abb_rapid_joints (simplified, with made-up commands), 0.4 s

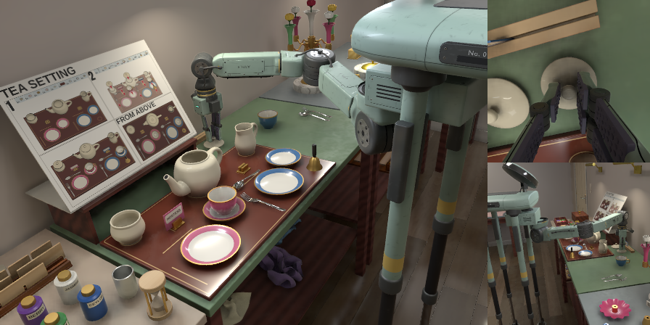R joints 33 100 -89 77 -81 93 49, 824 64 39, 0 0 -100, -7 -100 0, 19. Torso joints 545. Base. Camera -219 843 643, 66 -57 -49, -69 -72 -9
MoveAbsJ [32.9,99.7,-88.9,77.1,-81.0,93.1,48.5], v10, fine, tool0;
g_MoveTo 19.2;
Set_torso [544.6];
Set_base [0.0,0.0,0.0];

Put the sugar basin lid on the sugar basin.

g_MoveTo 8.4;
Set_base [-0.1,-0.2,0.0];
